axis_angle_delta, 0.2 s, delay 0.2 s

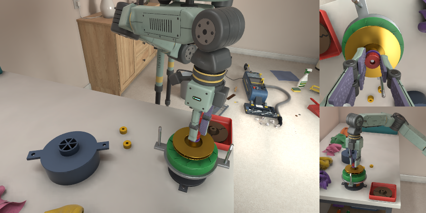R 737 164 158, 0 0 -100, 97 -24 0, 23. Base. Camera 1104 176 489, -77 -23 -59, -32 95 4

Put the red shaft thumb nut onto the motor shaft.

position: 0.0 0.0 -0.1; rotation: 0.00 0.00 1.00 40.3; gripper: 3.3
base: 0.0 0.0 0.0
